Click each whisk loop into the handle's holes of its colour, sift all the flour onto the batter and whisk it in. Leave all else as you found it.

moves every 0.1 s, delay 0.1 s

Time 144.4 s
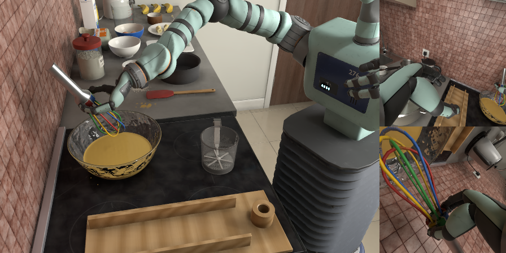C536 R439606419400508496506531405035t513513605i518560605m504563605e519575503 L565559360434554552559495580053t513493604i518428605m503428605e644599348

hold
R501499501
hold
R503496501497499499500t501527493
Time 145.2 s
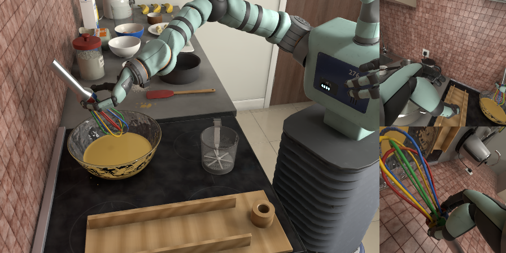C536 R442604418402515490513517402035t513514605i518560605m504563605e518576507 L565559360434554552559495580053t513493604i518428605m503428605e644599348

R540487487473490475500
R544490485474491472500
R547493483476492470500
R548495483478492468500
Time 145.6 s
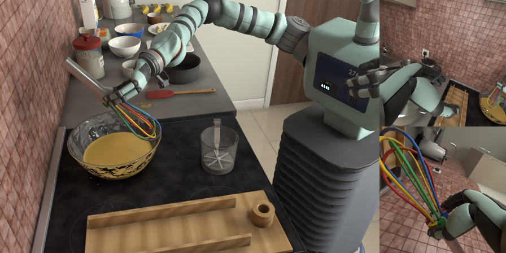C536 R458600411415541466523472407035t513513605i518560605m504563605e515581517 L565559361434554552559496580053t513493604i518428605m503428605e644599348

R549496482479493466500e496516501
R549498482481494465500e496518496
R550500482484494465500e496522494
R549500482486494464500
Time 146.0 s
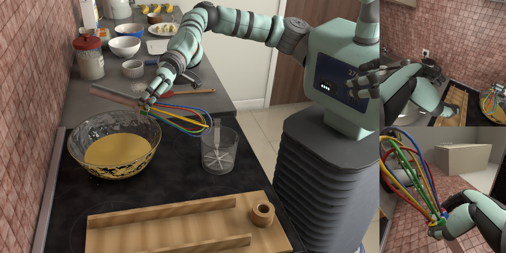C536 R480600402446562443507436423035t513513605i518560605m504563605e513589518 L565559361434554552559495580053t513493604i518428605m503428605e644599348

R549502482487494463500
R549504483489495463500
R549506483492495462500
R548507482494494462500
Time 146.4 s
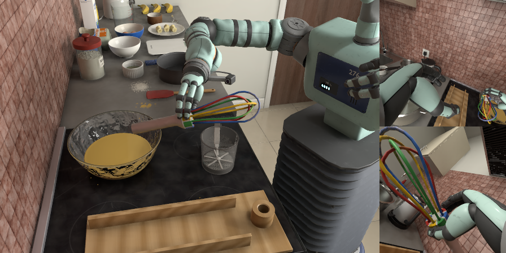C536 R503601393488568428474428436035t513513605i518560605m504563605e512600513 L565559360434554552559496580053t513493604i518428605m503428605e644599348

R548509482496493462500
R548511483499493462500
R546514484501493462500e506518478
R542517485503492463500
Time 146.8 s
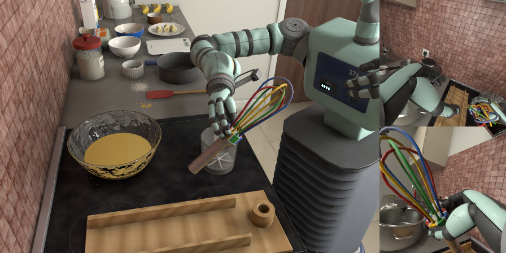C536 R525606385533558425443450436035t512514605i518560605m504563605e513611504 L565559360434554552559496580053t513493604i518428605m503428605e644599348

R536520487506492465500
R527521491507492470500
R515518496506494479500
R506512499504496488500
